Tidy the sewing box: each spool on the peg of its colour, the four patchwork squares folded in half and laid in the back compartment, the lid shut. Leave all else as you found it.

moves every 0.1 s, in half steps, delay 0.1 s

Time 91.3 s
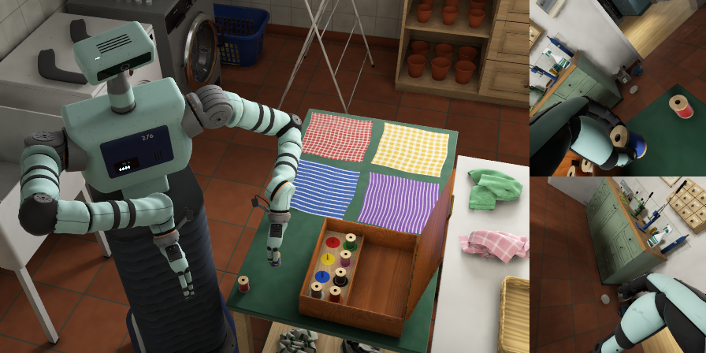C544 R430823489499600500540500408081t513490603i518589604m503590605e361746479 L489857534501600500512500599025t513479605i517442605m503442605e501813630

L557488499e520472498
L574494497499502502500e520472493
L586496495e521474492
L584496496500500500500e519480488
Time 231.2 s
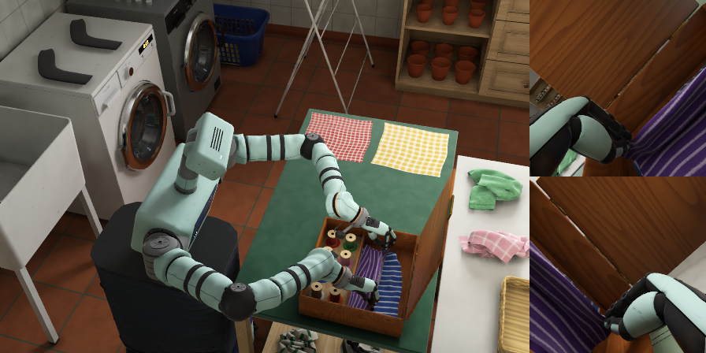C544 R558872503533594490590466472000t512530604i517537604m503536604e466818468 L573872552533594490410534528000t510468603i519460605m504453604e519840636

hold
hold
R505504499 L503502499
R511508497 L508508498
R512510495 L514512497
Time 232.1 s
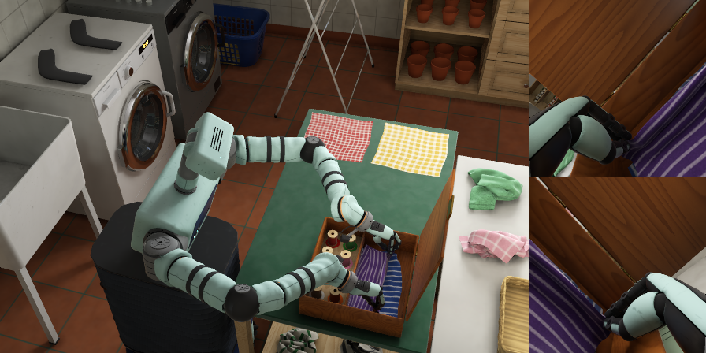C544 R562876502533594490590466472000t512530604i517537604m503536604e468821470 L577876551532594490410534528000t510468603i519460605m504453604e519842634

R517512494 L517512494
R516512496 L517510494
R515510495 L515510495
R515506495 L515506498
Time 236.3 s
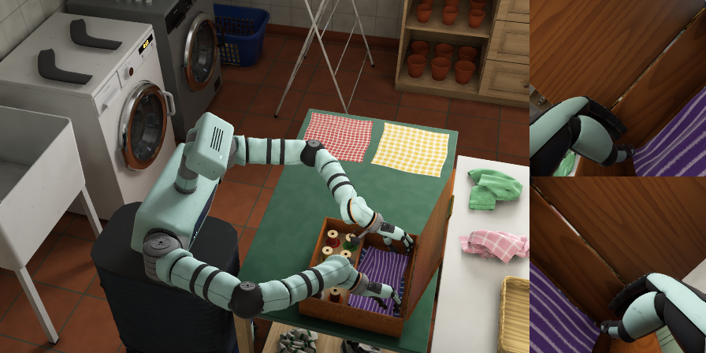C544 R569873499535593489589464473017t513524605i517553605m503554606e470823473 L584873548535593489411536528016t512475604i517446605m503446606e520841630

R468454511506500517500 L466454510506500517500
R458456512507500520500 L460454513507500520500
R451458515507500523500 L454456515507500523500
R449460516508500526500 L449460516506500525500
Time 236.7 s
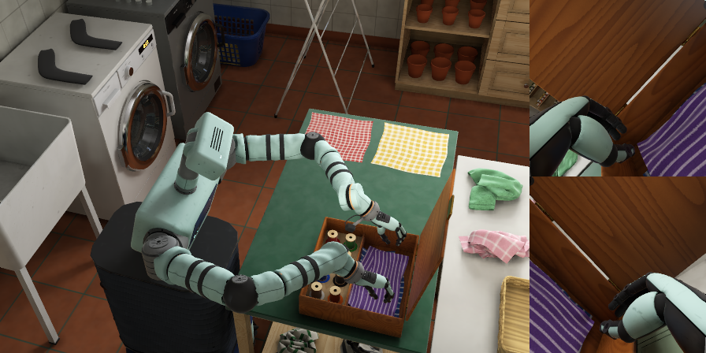C544 R561864502522597493593477471017t513524605i517553605m503554606e467814472 L577864551521597494407522529016t512475604i517446605m503446606e520834631

R450464517506500525500 L449466516506500525500
R454472515506500522500 L454472515508500521500
R462480513506500517500 L462478510506500517500
R474484508505500512500 L473484507503500514500
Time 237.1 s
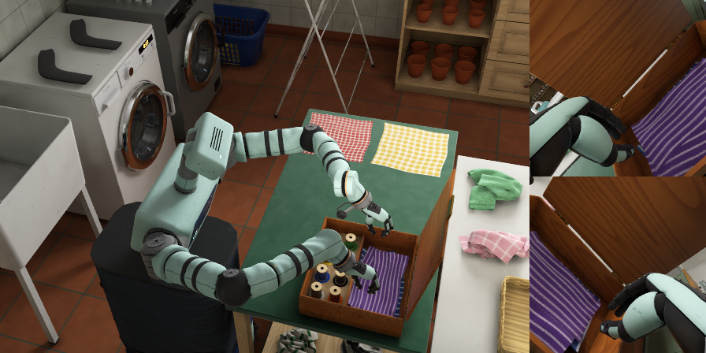C544 R551858505505600498595495471017t513524605i517553605m503554606e464807471 L566857554505600498405506530016t512475604i517446605m503446606e519828633

R484488504502500508500 L485490505502500508500
L493494503
hold
hold
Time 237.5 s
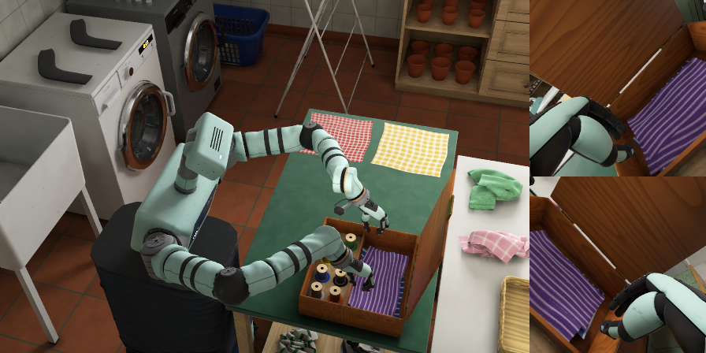C544 R548856506500600500596500471017t513524605i517553605m503554606e463805471 L563856555500600500405500530016t512475604i517446605m503446606e519826633

R513510498 L512510495
R529522498 L526524488
R534532497 L531532486
R534536497 L530536488501498498500
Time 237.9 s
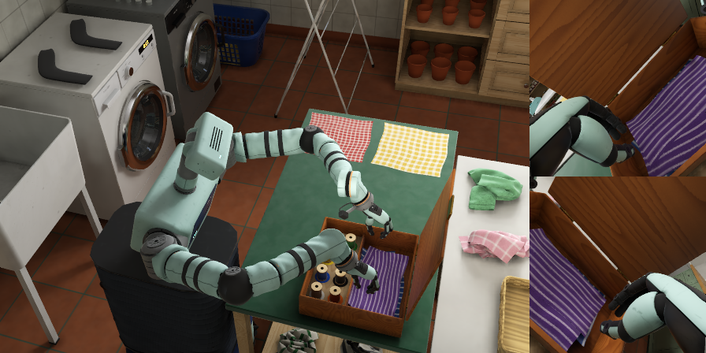C544 R552860506500600500596500471017t513524605i517553605m503554606e465807472 L567860553500600500405500530016t512475604i517446605m503446606e519828631

R527540497499502497500 L523540488
R520542498 L517542491
R513542498 L509542496e500522488
R507544500 L505544499
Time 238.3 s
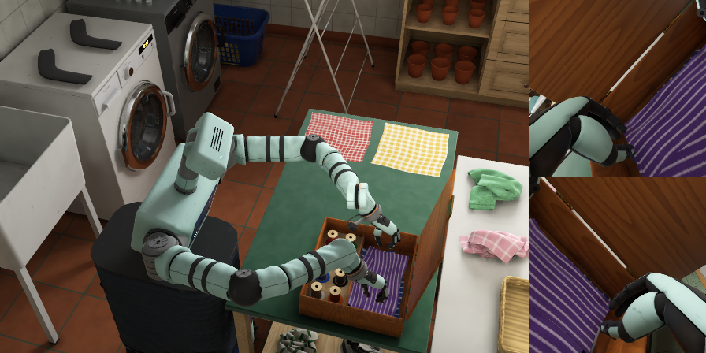C544 R559870505500600500595500470017t513524605i517553605m503554606e470814476 L573870551500600500404500529016t512475604i517446605m503446606e520833627

R503542499 L503542499
R501540498 L500540500
R500532500 L500530500
R497520501 L499520502
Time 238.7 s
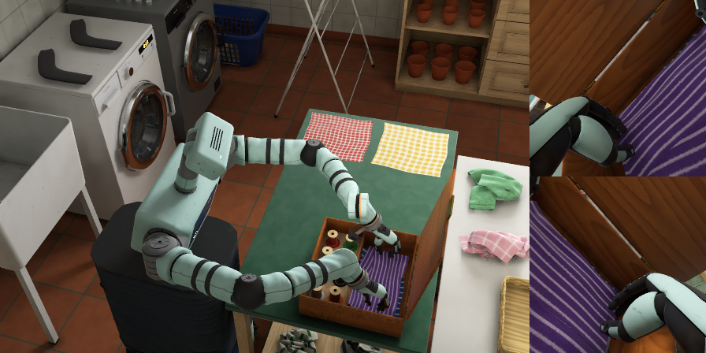C544 R560880505500600500595499470017t513524605i517553605m503554606e472819476 L574880551500600500404500529016t512475604i517446605m503446606e520838626

R496512500 L497512501
R495508501 L496506500
R491502504 L495502501
R488498505 L491498504
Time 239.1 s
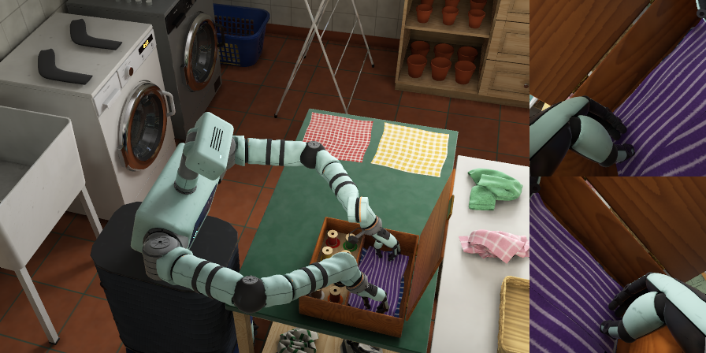C544 R559883505501600500595499470017t513524605i517553605m503554606e472821476 L574883551500600500404500529016t512475604i517446605m503446606e520840626

R486496503 L491496504
R485496505 L491496504
R485496505 L489496503
R484496504 L489496503
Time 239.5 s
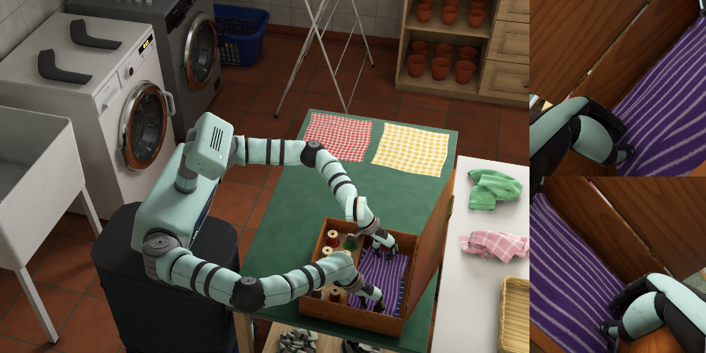C544 R557883506501600500595499470017t513524605i517553605m503554606e471821475 L572883551501600500404501529016t512475604i517446605m503446606e520840627

R484496504 L491498504
R485496505 L491498504
R486496503 L491496504
R486498503 L492496502
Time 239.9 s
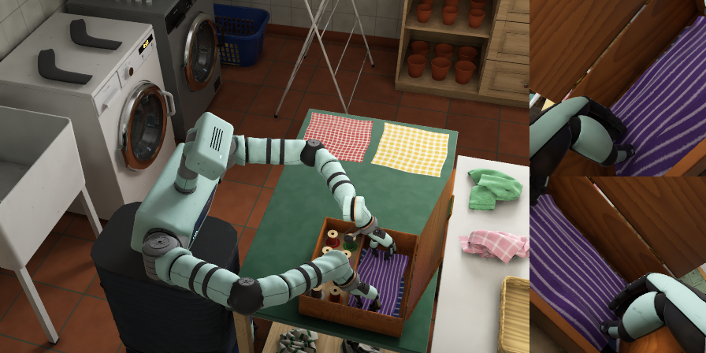C544 R554883507501600500595499470017t513524605i517553605m503554606e470820474 L571883552501600500404501529016t512475604i517446605m503446606e520840629

R484498504 L490496501
R485496505 L489496503
R491496504
hold
